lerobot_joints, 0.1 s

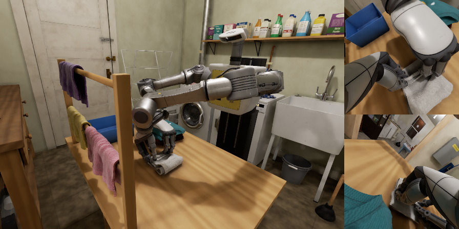R joints 64 45 -69 111 83 -40 -19, 586 26 835, 10 21 -97, -1 98 21, 3, tips 17 40 135, 25 58 137, 7 59 137, -11 51 131. L joints 93 27 -94 68 120 -66 -38, 675 24 834, -15 38 -91, 7 93 37, 2, tips 16 -38 135, 26 -53 135, 6 -58 136, -11 -52 132. Torso joints 632. Base. Camera 1026 521 1252, -63 -69 -34, -75 66 4
{"right_j1.pos": 64.1, "right_j2.pos": 44.8, "right_j3.pos": -68.6, "right_j4.pos": 111.2, "right_j5.pos": 83.4, "right_j6.pos": -39.9, "right_j7.pos": -19.0, "right_grip.pos": 2, "right_thumb_x.pos": 16.7, "right_thumb_y.pos": 39.8, "right_thumb_z.pos": 134.8, "right_index_x.pos": 24.9, "right_index_y.pos": 58.0, "right_index_z.pos": 136.6, "right_middle_x.pos": 6.9, "right_middle_y.pos": 59.0, "right_middle_z.pos": 136.9, "right_ring_x.pos": -11.5, "right_ring_y.pos": 50.9, "right_ring_z.pos": 130.8, "left_j1.pos": 92.8, "left_j2.pos": 26.8, "left_j3.pos": -93.9, "left_j4.pos": 68.1, "left_j5.pos": 120.3, "left_j6.pos": -66.5, "left_j7.pos": -38.5, "left_grip.pos": 1, "left_thumb_x.pos": 16.4, "left_thumb_y.pos": -37.9, "left_thumb_z.pos": 135.0, "left_index_x.pos": 25.7, "left_index_y.pos": -53.2, "left_index_z.pos": 135.4, "left_middle_x.pos": 6.4, "left_middle_y.pos": -58.0, "left_middle_z.pos": 135.5, "left_ring_x.pos": -11.4, "left_ring_y.pos": -51.6, "left_ring_z.pos": 131.6, "t1.pos": 631.5, "forward.pos": 0.0, "left.pos": 0.0, "turn_left.pos": 0.0}

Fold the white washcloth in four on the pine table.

{"right_j1.pos": 64.2, "right_j2.pos": 44.7, "right_j3.pos": -68.7, "right_j4.pos": 111.1, "right_j5.pos": 83.4, "right_j6.pos": -40.0, "right_j7.pos": -19.0, "right_grip.pos": 0, "right_thumb_x.pos": 19.5, "right_thumb_y.pos": 62.9, "right_thumb_z.pos": 126.1, "right_index_x.pos": 21.9, "right_index_y.pos": 43.1, "right_index_z.pos": 130.7, "right_middle_x.pos": 5.6, "right_middle_y.pos": 49.1, "right_middle_z.pos": 132.3, "right_ring_x.pos": -11.5, "right_ring_y.pos": 51.8, "right_ring_z.pos": 131.2, "left_j1.pos": 92.8, "left_j2.pos": 26.9, "left_j3.pos": -93.9, "left_j4.pos": 68.1, "left_j5.pos": 120.3, "left_j6.pos": -66.4, "left_j7.pos": -38.5, "left_grip.pos": 0, "left_thumb_x.pos": 19.1, "left_thumb_y.pos": -61.9, "left_thumb_z.pos": 126.2, "left_index_x.pos": 21.4, "left_index_y.pos": -41.8, "left_index_z.pos": 130.2, "left_middle_x.pos": 5.7, "left_middle_y.pos": -51.6, "left_middle_z.pos": 132.9, "left_ring_x.pos": -11.4, "left_ring_y.pos": -52.3, "left_ring_z.pos": 131.5, "t1.pos": 631.4, "forward.pos": 0.1, "left.pos": 0.0, "turn_left.pos": 0.0}
